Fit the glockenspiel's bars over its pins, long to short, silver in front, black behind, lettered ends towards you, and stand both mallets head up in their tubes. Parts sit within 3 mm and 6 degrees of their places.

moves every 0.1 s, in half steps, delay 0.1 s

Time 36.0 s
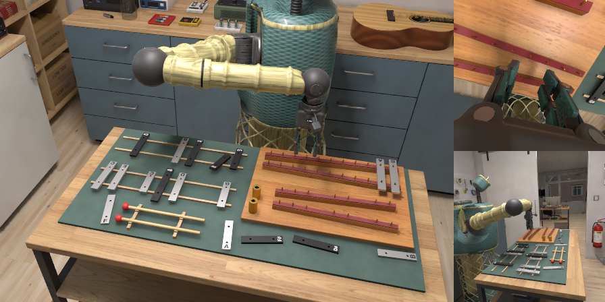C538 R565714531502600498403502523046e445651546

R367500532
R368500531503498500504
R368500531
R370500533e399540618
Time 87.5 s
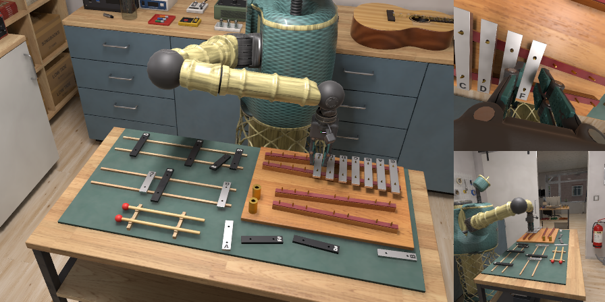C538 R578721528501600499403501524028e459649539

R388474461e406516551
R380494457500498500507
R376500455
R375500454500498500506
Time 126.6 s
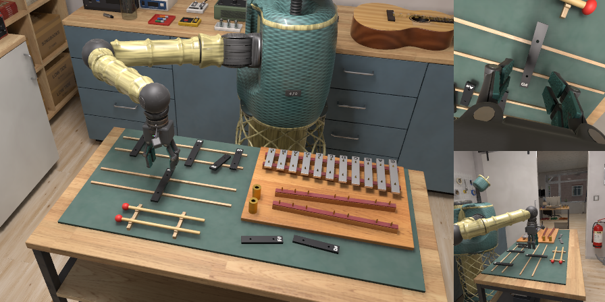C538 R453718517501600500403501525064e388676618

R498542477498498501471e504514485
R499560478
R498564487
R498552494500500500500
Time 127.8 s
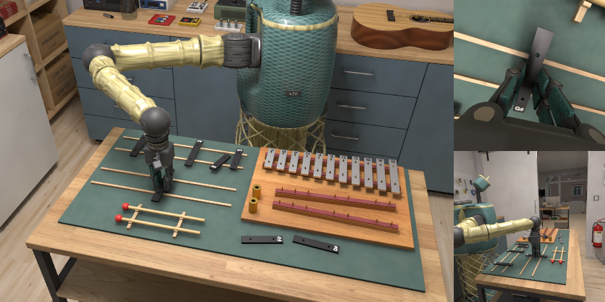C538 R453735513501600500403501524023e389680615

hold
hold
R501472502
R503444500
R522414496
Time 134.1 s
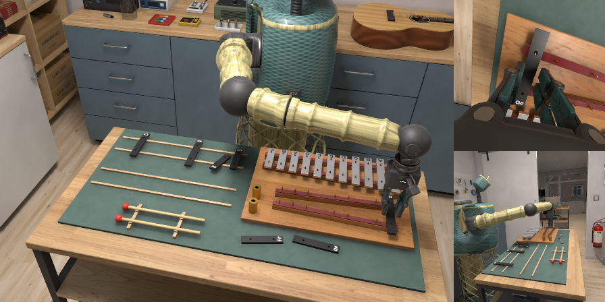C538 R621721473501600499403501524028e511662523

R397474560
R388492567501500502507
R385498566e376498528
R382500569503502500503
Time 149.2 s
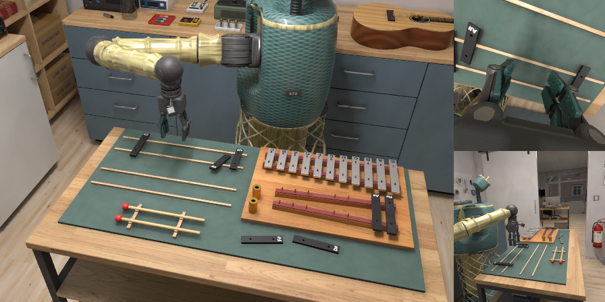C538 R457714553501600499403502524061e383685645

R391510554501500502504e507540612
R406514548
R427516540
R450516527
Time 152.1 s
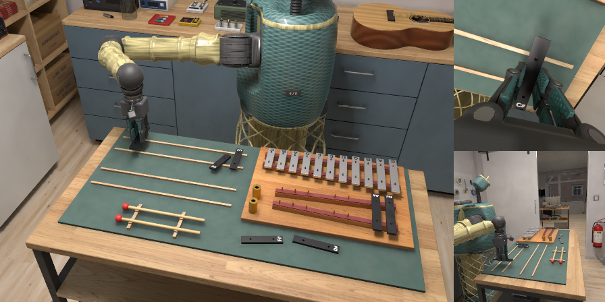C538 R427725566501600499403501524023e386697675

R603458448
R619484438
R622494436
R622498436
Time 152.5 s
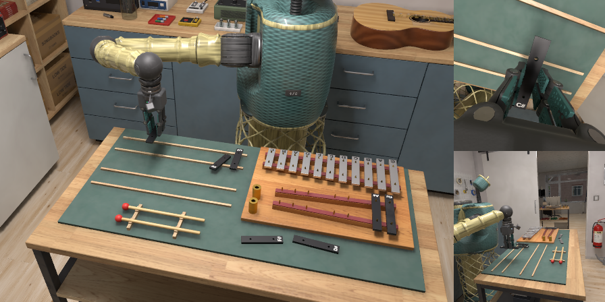C538 R447714556500600500403500524023e383688653

R622498439e518452364
R625498436
R625500436499500498500
R625498436
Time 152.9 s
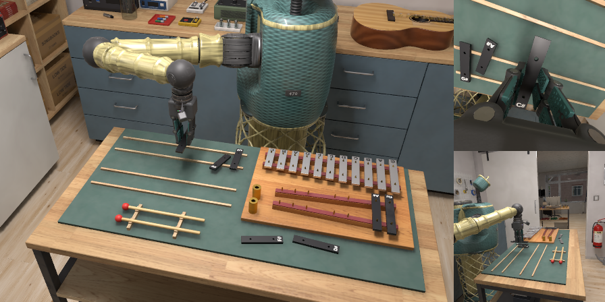C538 R473714542500600500403500524023e387677623

R623498438
R622498439e565466366
R622498436
R622500436
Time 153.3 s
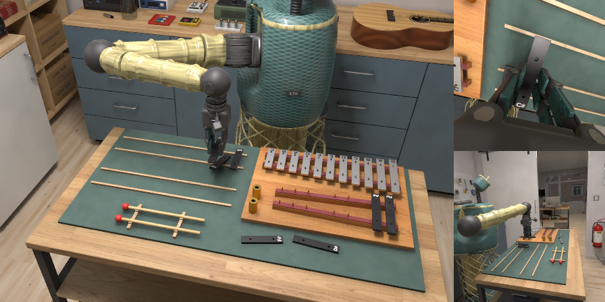C538 R499713529500600500403500524023e399667593

R622498436
R622498439e593476390
R622500439e598482397
R622500436e602484403
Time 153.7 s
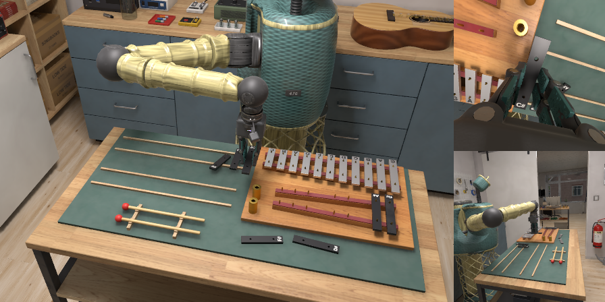C538 R525713515500600500403500524023e417660568

R622498436e607484410
R622498439497500500500e610488417
R622500439
R622500436
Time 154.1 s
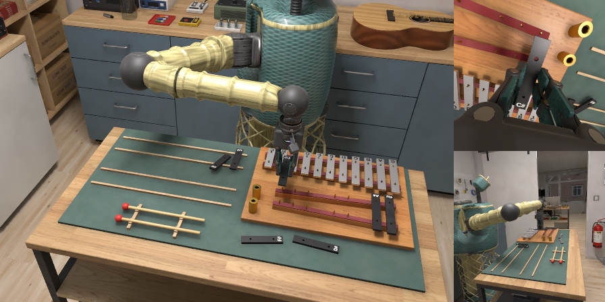C538 R551712502500600500403500523023e441657548

R622498436
R620500437
R617504440e618506451
R599520448e598518461
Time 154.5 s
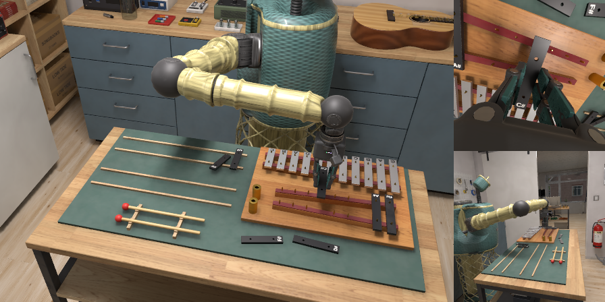C538 R577712488500600500403500523023e466655534

R573538460
R539544478
R514540492
R500524497
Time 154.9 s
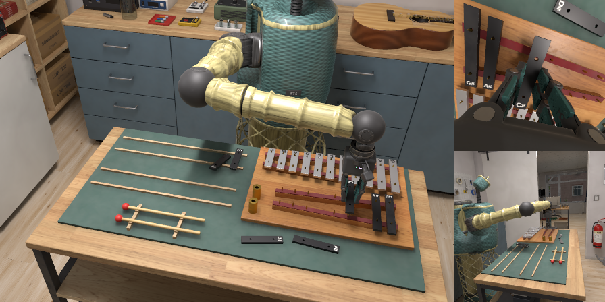C538 R594718480500600500403500523023e483659528

hold
R500500500
hold
hold
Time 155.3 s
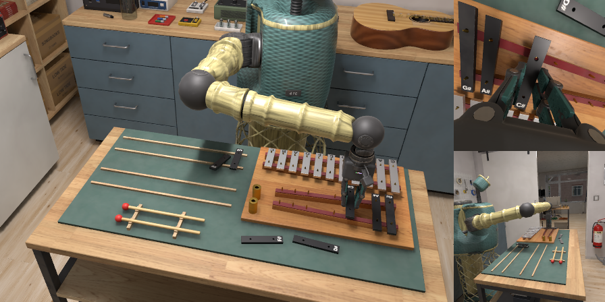C538 R594721479501600499403501523023e483660527

R497500500
R497502500
R500506500
R500512500500502500500
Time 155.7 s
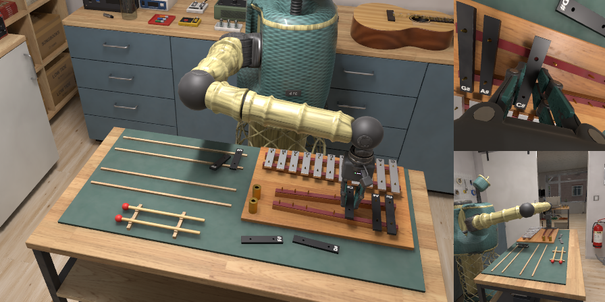C538 R593722479501600499403501523023e483660527

R500514500
R500516500
R500516500
R500516500
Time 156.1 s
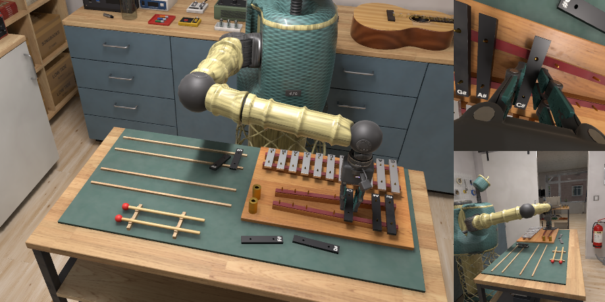C538 R593725479501600499403501524023e483662527

R501512502
R501508502
hold
hold
R500502500500500500510
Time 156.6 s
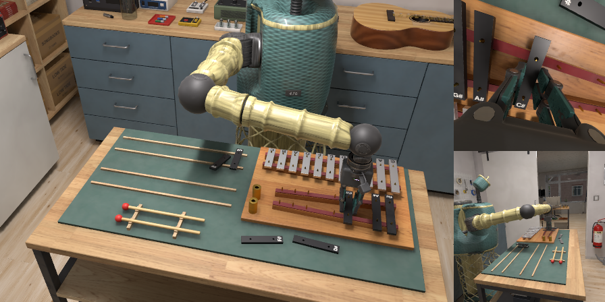C538 R593727479501600499403501524023e483663527

R500502500500500500504
hold
hold
R501488502
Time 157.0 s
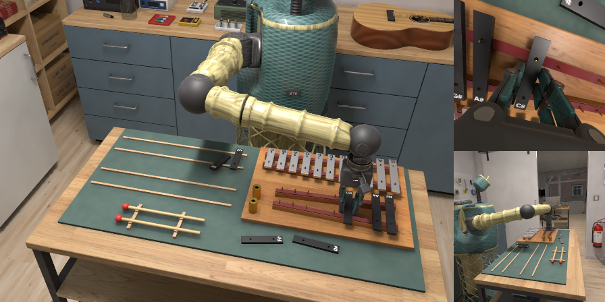C538 R593728479501600500403501524028e483663527

R500466500
R495448494500512500506
R484444482498534501500
R473454470498554501512
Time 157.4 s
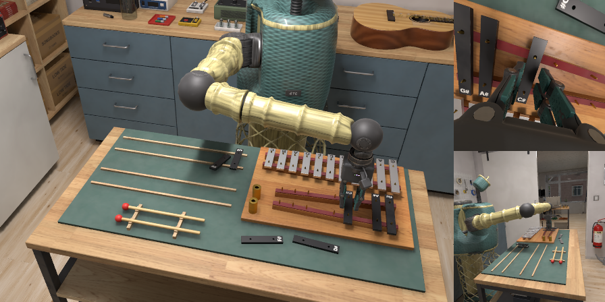C538 R593721479501600499404501528028e483660528

R466472465500568500500
R462488463500574500507e486492505
R462498463501576502500
R464500462500576500506
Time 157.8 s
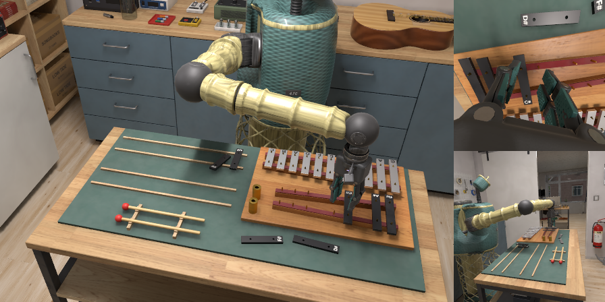C538 R586715472500600499427501569048e480655529

R464502462498574501500
R461504462498574501506
R461506462500576500500
R461510462500576500503
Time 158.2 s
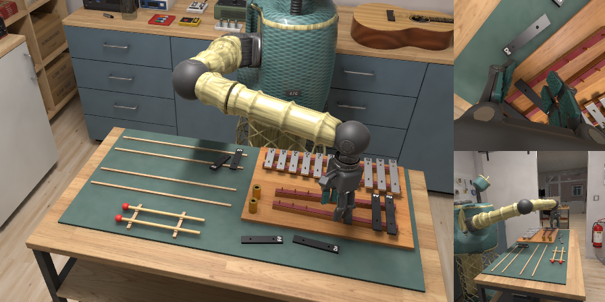C538 R578715463500600499476501597061e478654530

R461514462498574501500
R464514465498558501500
R470512470500532500500
R482510479500512500500
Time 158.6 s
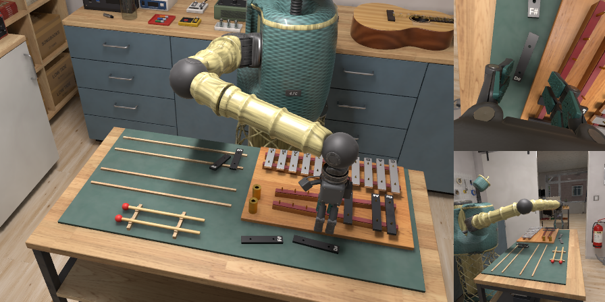C538 R569718455499600500528501596064e477653531

R493506490
hold
R498498501498500501500
hold
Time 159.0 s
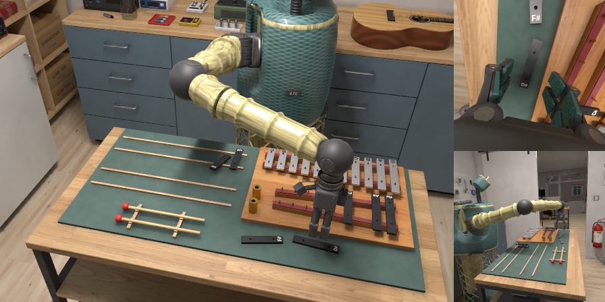C538 R567719452500600500533500594064e477654531

R503500500
R503512500500500500476
R500536500e496524495
R497558500500500500470
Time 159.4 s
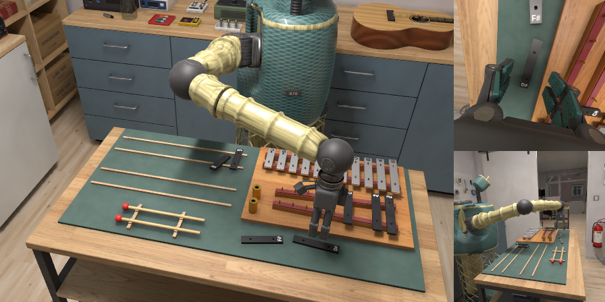C538 R567720452499600499533501594063e477654531

R497570500
R498562501
R501546502
R500528503
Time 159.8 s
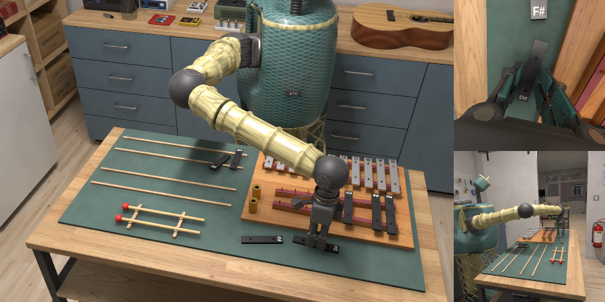C538 R566734452499600499533501594033e476661529

R500514503
hold
R500500500
R500500500500500500482
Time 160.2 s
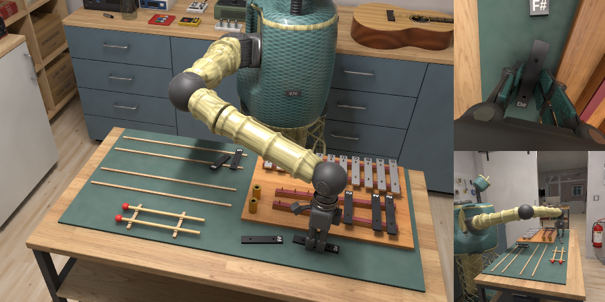C538 R566737452499600499533501594033e476663529

hold
hold
hold
hold
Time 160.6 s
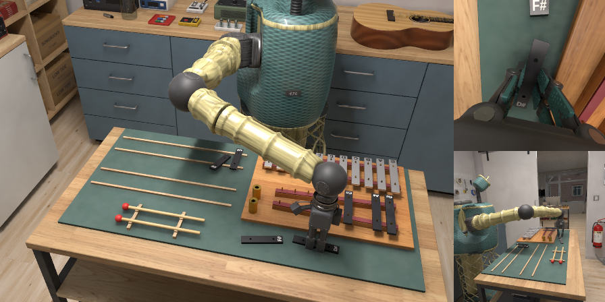C538 R566737452499600499533501594023e475663529

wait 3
R501476502
R501448502500498500500
R504422502500488500500
R505416506500476500500
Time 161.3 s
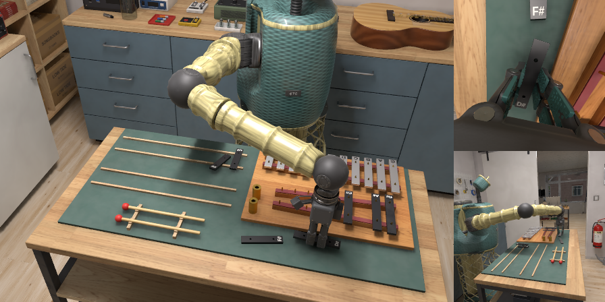C538 R566730453499600499532501595023e475660530

R511430514500454500500
R515450526501436502500
R522466536502428499500
R527474542502424499500
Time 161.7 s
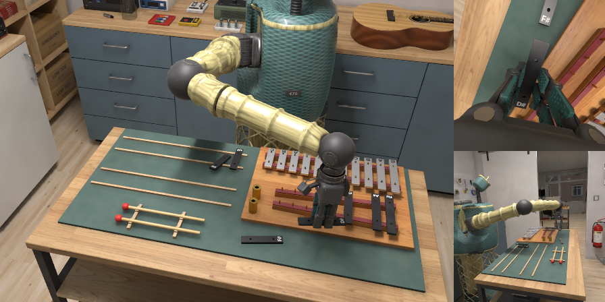C538 R569716457499600499494501600023e475654531

R528484547500424500500e494508499
R530488547500424500500e494510499
R530494547502426499500
R530494547503426500500
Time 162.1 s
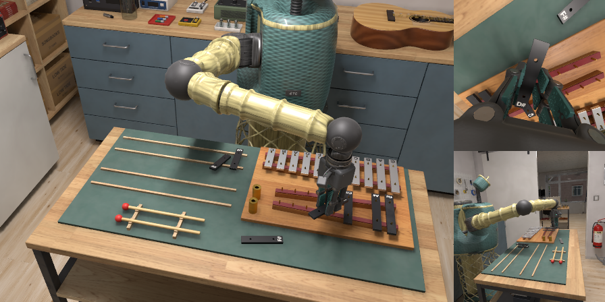C538 R575713467500600498441501580023e474655532

R529496548503426500500
R532500549502426499500
R530516547500440500500
R527532542500456500500
